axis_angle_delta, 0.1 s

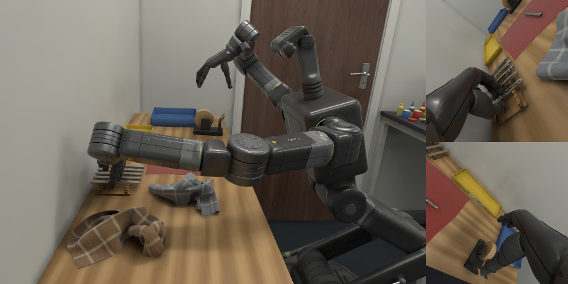R 413 -225 1023, 0 -18 -98, 100 0 0, 96, tips 15 -12 123, 21 106 124, 4 106 125, -13 107 122, -28 104 102. L 713 220 826, 20 -26 -94, 5 97 -25, 15, tips 15 -31 125, 24 -62 126, 7 -62 126, -10 -40 66, -21 -39 60. Base. Camera 539 1079 1231, -10 -94 -32, -100 8 6

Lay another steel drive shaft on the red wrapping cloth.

right position: 0.0 0.0 0.0
left position: 0.1 0.0 -0.2; gripper: 1.5; thumb: 0.0 0.0 0.0; middle: 0.0 0.0 0.0; ring: 0.0 0.0 0.0; little: 0.0 0.0 0.0
base: 0.0 0.0 0.0
